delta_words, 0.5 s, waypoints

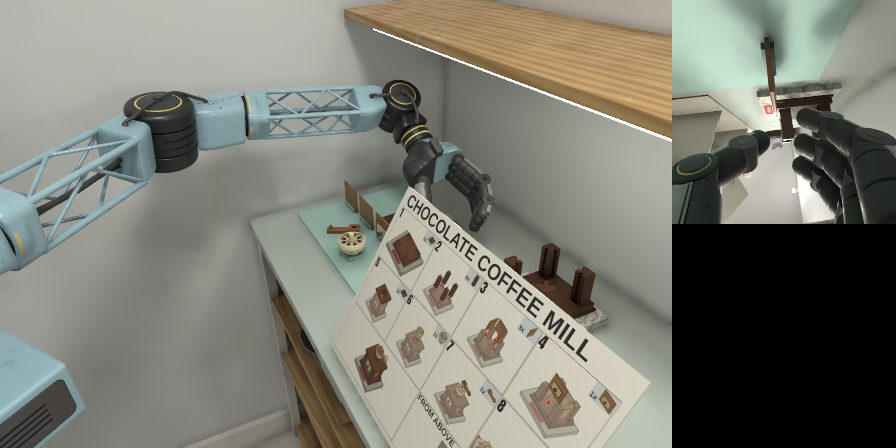R 203 527 838, 39 57 -73, 92 -16 36, 26, tips 0 -28 176, 30 22 178, 0 21 178, -30 22 178. Base. Camera 1438, -4 52 85, 100 8 0

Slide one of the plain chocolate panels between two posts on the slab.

R left 12 down 45 away 7 tipaway 0 close 2t500503500i500501500m500501500r500501500 B500500500
